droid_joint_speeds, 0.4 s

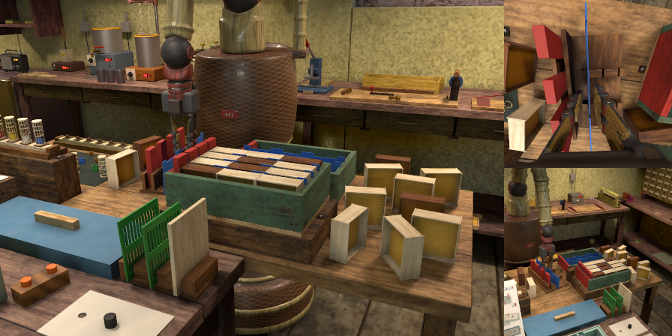R joints 4 23 46 94 0 16 -5, 500 -33 808, 0 0 -100, -2 100 0, 23. Torso joints 297. Base. Camera 1604 481 1211, -90 -26 -35, -27 96 -2

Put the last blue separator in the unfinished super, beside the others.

[0.00, 0.00, 0.00, -0.01, 0.00, 0.00, 0.00, 1.00, 0.000, 0.000, 0.000, 0.000]
